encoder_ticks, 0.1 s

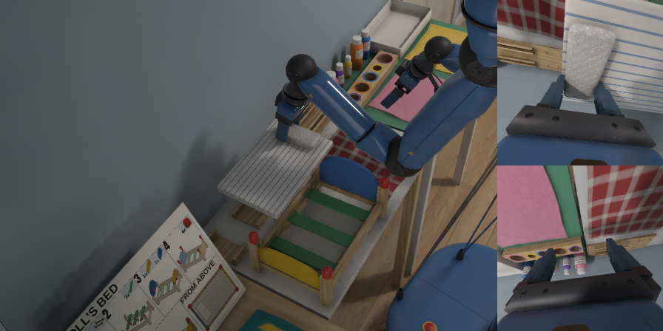R joints -17 -11 118 -4 -78 7, 460 -110 129, 49 9 -87, -18 98 0, 94. L joints 8 16 109 0 -112 2, 543 277 219, 22 3 -98, -17 99 -1, 55. Torso joints 741. Base. Camera -254 1136 1312, 52 -46 -72, -72 -68 -9
1849,1926,3395,2008,1162,2127,94,2134,2230,3286,2048,772,2074,55,741,0,0,2048

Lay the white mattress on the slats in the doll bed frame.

1850,1926,3395,2008,1162,2127,94,2158,2107,3455,2062,772,2059,45,741,0,0,2048
